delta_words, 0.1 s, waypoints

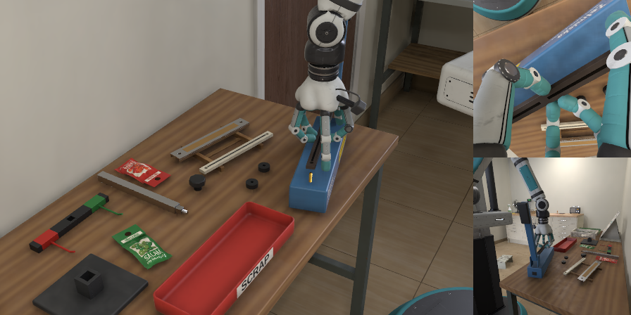R 157 634 1036, 0 100 0, -96 0 29, 16, tips 0 -17 132, 92 -30 144, 8 13 132, -8 13 132, -94 -30 143. Base. Camera 731, -1 54 84, 100 3 0

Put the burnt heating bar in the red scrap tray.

R left 9 up 20 near 12 cw 1 tipleft 1 close 14t500509494i498500501m498492495r501492495l503500502 B500500500
